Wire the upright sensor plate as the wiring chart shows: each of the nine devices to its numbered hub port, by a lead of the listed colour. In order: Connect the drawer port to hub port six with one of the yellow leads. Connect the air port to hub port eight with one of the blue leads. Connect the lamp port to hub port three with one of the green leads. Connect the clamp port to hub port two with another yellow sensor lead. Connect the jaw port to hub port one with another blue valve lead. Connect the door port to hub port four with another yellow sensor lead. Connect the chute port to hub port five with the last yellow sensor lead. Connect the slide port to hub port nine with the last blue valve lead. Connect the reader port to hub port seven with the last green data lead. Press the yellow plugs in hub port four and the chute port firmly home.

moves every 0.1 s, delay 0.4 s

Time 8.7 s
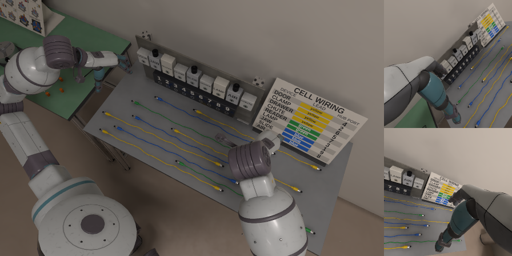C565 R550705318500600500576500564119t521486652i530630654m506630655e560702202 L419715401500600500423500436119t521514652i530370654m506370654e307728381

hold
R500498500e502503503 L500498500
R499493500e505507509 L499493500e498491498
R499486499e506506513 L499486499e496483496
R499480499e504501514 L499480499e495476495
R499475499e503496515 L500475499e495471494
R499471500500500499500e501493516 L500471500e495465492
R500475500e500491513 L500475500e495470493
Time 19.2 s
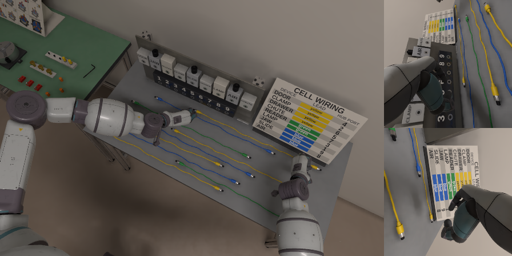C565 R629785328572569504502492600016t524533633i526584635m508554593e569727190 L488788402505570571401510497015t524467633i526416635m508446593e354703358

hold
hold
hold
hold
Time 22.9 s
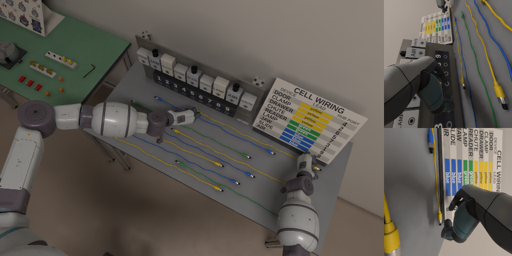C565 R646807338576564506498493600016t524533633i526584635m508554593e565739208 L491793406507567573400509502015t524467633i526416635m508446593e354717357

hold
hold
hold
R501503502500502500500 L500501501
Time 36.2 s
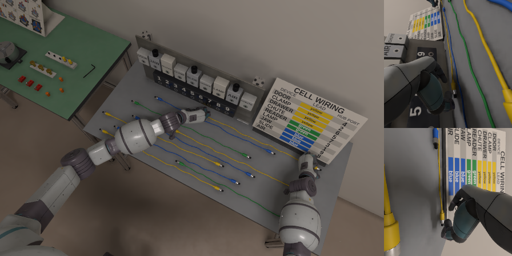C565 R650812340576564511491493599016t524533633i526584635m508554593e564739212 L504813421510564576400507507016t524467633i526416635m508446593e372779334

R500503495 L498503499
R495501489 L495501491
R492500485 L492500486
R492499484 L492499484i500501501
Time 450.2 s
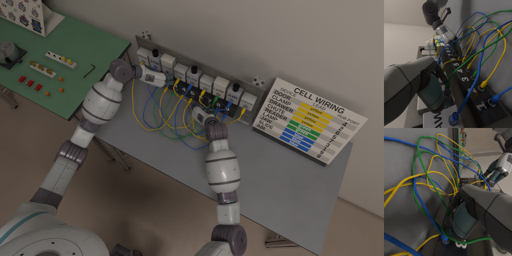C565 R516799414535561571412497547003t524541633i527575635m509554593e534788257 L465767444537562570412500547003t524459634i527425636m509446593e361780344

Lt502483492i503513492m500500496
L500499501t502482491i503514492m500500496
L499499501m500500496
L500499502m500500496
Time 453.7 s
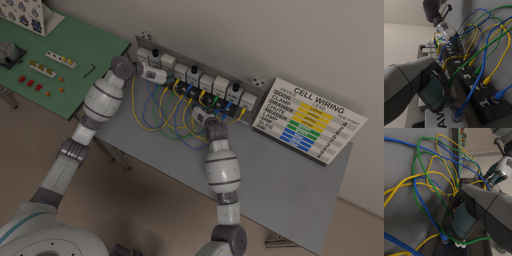C565 R516799414535561571412497547003t524541633i527575635m509554593e534788257 L466765447537562570412500547001t526458633i528429634m509444579e364778346

L499501499
L500501499
Le503502499
hold
Rt501499500
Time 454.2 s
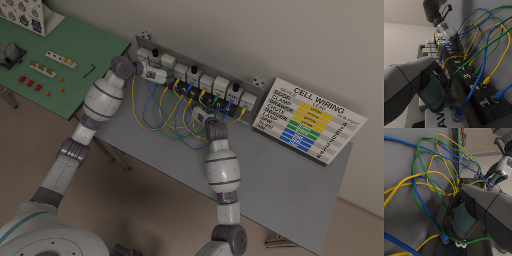C565 R516799414535561571412497547003t524542633i527575635m509554593e534788257 L466765447537562570412500547000t526457633i528429635m509444579e364778346

Rt501497500i500502500 Lt501488494i501511495
Rt501496500 L500500500t500496498i500504498
R499499499 L499499499t500501500i501500500
R496493492 L496494493i501499500
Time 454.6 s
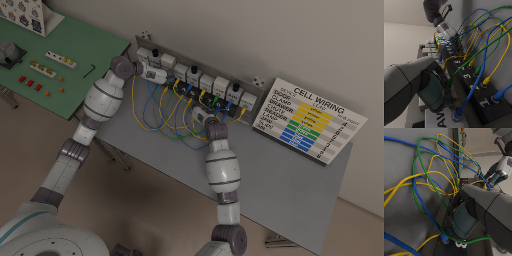C565 R516799414535561571412497547002t524542633i527575635m509554593e534788257 L466765447537562570412500547000t525457633i528429635m509444579e364778346

R492486482t500498500 L491489484
R486479472t499500500 L485485472t501502500i500498500
R481475465 L480486464t500504500i499495500m500501505
R480474461500499500500t500501500 L477492459500501500500t499503500m500500507
R480474459t500501500 L475498458499502499500i499497500m500499509e469517480
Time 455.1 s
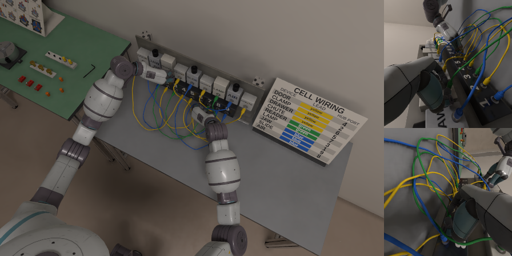C565 R515798412535562570412497547007t525538633i527577635m509554593e535789254 L465764445537562570412500547001t525458633i528428635m509444579e362779345

R487477456500498501500 L471504459499503499500t499500500i499499500m500500508e467517477
R493479453500496501500 L466507463499504499500m500501506e463515475
R502481450500495501500e520498463 L462508467498505498500m500501504e461512475
R509483449500496502500 L459510471498505498500e460511474
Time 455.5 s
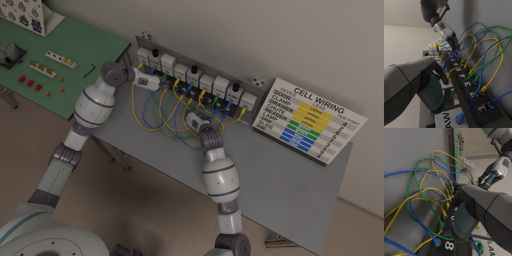C565 R509788399535561571411497546007t524538633i527577635m509554593e538791248 L458759432537561570412499547006t525461633i527424635m509445583e353782341

R514486450500496502500 L457511474498505498500m500500502e461509472
R517486451500496501500 L456511477498505498500e462506471
R518487454500496501500 L457510480498504499500e465504472
R518490457499497501500 L459510482498503499500e469504473
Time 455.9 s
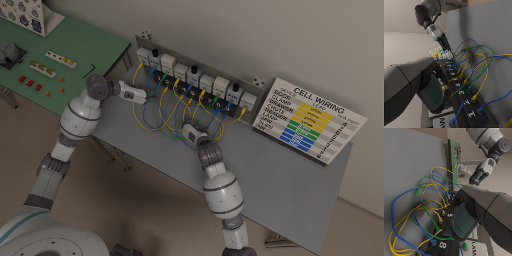C565 R505778377530561573409496541006t524539633i527577635m509554593e547791230 L443762414543561567415502552006t524461633i526423635m509446592e333790328

R516491462499497501500 L465509485499503499500e474504476
R513492469 L471508488e479503480
R510494477500499501500 L478506491e485501485
R508496483 L484504494
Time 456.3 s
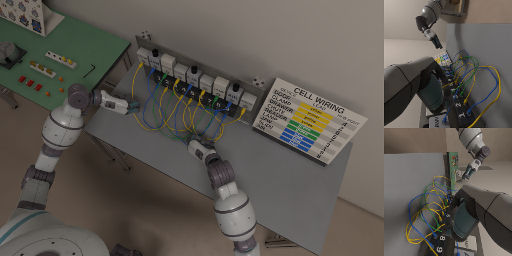C565 R512773356525561575407494536006t524539633i527577635m509554593e556786210 L425766404548561563418505557006t524461633i526423635m509446593e319793316

R505498491 L491503497
hold
hold
hold
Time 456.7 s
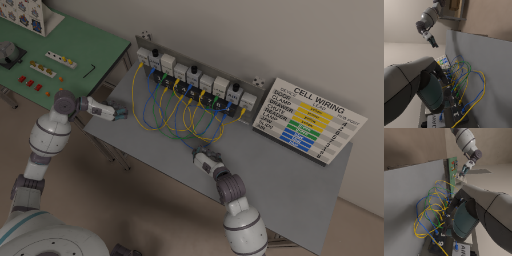C565 R517769344523561576406493534006t524539633i527577635m509554593e561781198 L414769399550561562419507559006t524461633i526423635m509446593e312794308

hold
R500500499
hold
R500500499
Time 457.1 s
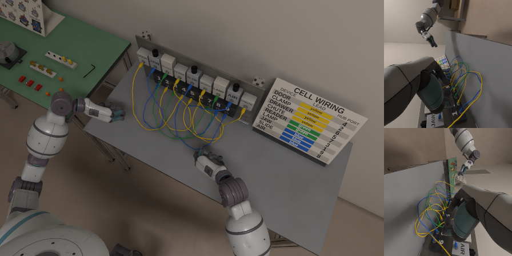C565 R517769343523561576406493534006t524539633i527577635m509554593e561780198 L412769399550561561419506559006t524461633i526423635m509446593e311794308

hold
hold
R505498505 L511500499
R510495511500501499500 L523501497500499500500
R516493517499502499500 L535503496500498501500
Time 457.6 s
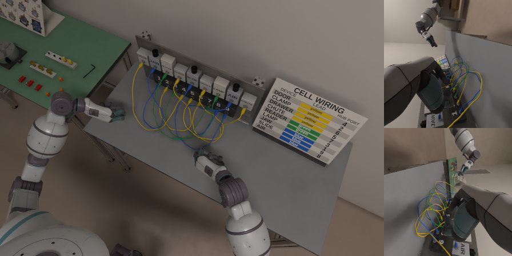C565 R517769342523561576406493534006t524539633i527577635m509554593e561780197 L412769399550561561419506559006t524461633i526423635m509446593e311794308

R518491520499502499500 L542503494501498501500
R521490523499503499500 L547502493501497501500e527508511
R522489525500503499500 L549503493501497501500e532510511
R523488526500503499500 L549504495501497501500e535509512
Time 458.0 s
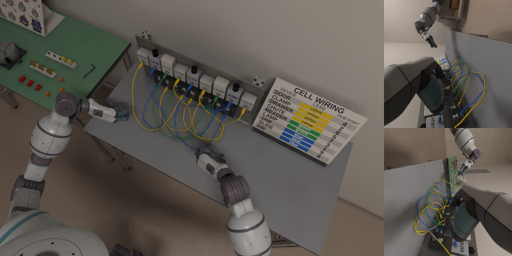C565 R521767346525561575407494536006t524539633i527577635m509554593e562779201 L421770398549562562419506558006t524461633i526423635m509446593e315795310

R524488526499503498500 L549506499501497500500
R524488527499504498500 L547509507501497500500
R524489527500504498500 L544513516501497501500
R522492528500503498500 L536517526500497501500
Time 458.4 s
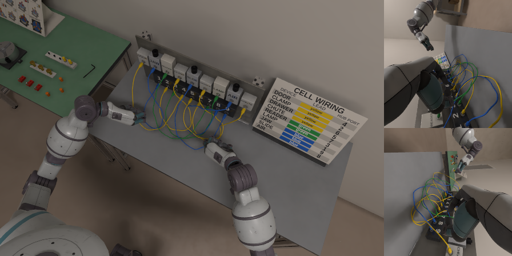C565 R529763355528562574408495539006t524539633i527577635m509554593e563778209 L438771396545562565416504555006t524461633i526423635m509446593e324797314

R522493529500503498500 L529519532500497500500e532502510
R522496530500503499500 L525521537501497500500e530502509
R520500530499503499500 L524523537e529499510
R518504529 L525524536501499500500
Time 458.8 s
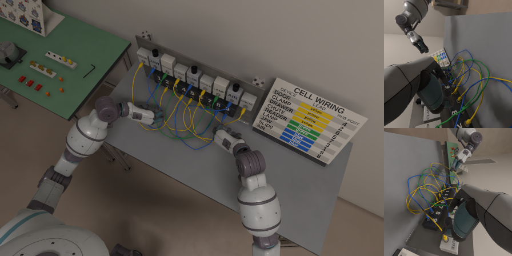C565 R540759366533562571410498543006t524539633i527577635m509554593e563774220 L457775400541562567414502551006t524461633i526423635m509446593e339799320

R516507528 L527524532
R513511524 L529523526
R511512519 L530520520
R508513514 L523518517
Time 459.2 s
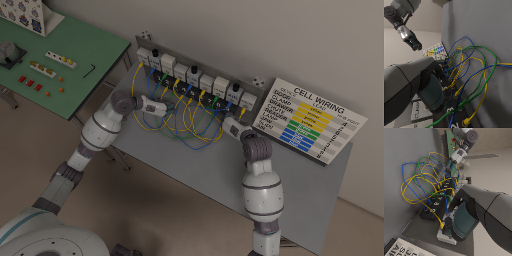C565 R549758379536562569411500546006t524539633i527577635m509554593e562771231 L467784415539562568412502548006t524461633i526423635m509446593e352799325

R505512510 L516517516
R503510507 L507516512
R502508505 L504513507
L501508503
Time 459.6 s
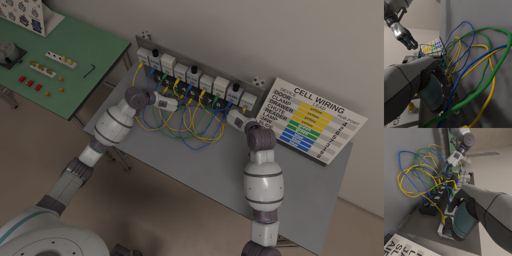C565 R554762389537562569412500547006t524539633i527577635m509554593e560770239 L480793426539562569412502548006t524461633i526423635m509446593e364797329

hold
hold
hold
R500501501
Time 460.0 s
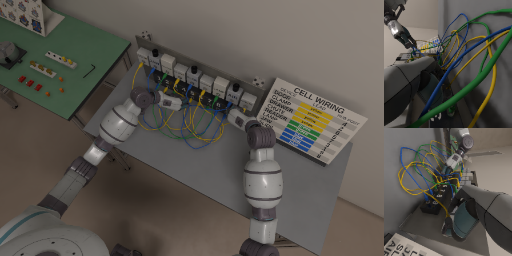C565 R555766392537562569412500547006t524539633i527577635m509554593e558771241 L483799430539561569412502548006t524461633i526423635m509446593e368797330

R500501502
hold
hold
hold
R501500501t500503500i500497500 Lt500497500i500503500
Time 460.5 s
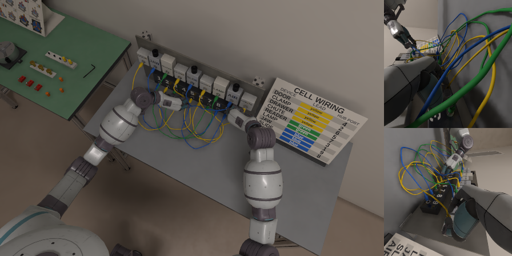C565 R556766391537562569412500547006t524539633i527577635m509554593e558771241 L483799430539561569412502548006t524461633i526423635m509446593e368797330

Rt500505500i500495500 L501502501t500495500i500505500
hold
R500500501t500499500i500495500 L501501501t501501500i501505500
R501500502i500498500 L501500502t500503500i500505500
R502501503t501504498i501495497m500500498 L502500504t501498498i501503498m500500499
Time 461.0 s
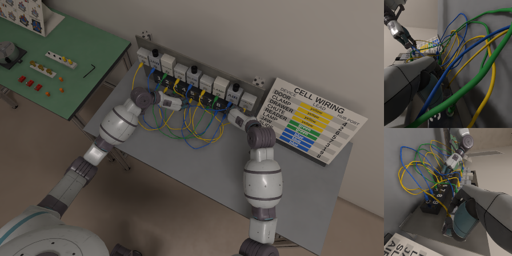C565 R556766392537562569412500547003t524541633i527574635m509554593e558771241 L483800430539561569412502548002t524458633i527425635m509446593e368797330

R503501504t501512495i502491495m500499496 L502501505t501490496i502508495m500500496
R503501505t502517492i503487492 L503502506t502483493i503513492
R504501506m500500496 L503502506t502482493i503515492m500500496
R504503507i502485492m500500496 L504502507m500500496
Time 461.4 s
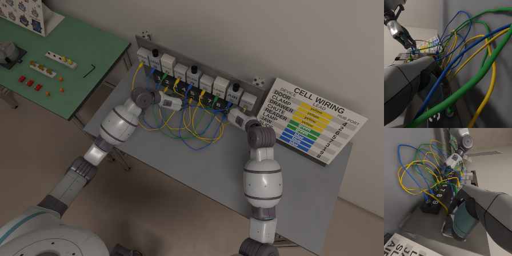C565 R556766392537562569412500547002t524541633i527571635m509554593e558771241 L483800430539561569412502548001t524459633i527429636m509446593e369797330

R504503507m500500496 Li501516491m500500496
R504503506t501516493m500500496 L504504506m500500496
Lm500500496
Rm500500496 Li492513492m500500496
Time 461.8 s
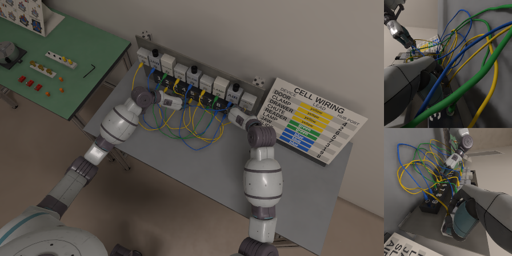C565 R556766393537562569412500547000t525542632i529572635m509554588e558771242 L483799431539561569412502548000t526456633i531428636m509445588e369796331

hold
Lm500500497
Rm500501498 Lt505483492i501516490m500499497
hold
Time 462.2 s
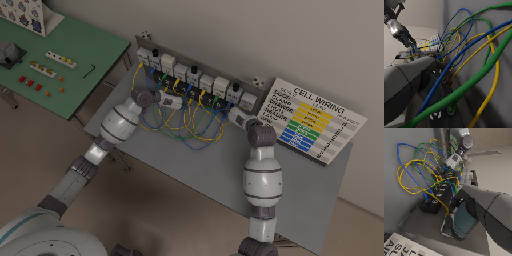C565 R556766393537562569412500547000t525542632i527571635m509554583e558771243 L483799432538561569412502547000t525455632i536430636m509445583e370796331

hold
Rm500501499 Li496512493
hold
hold
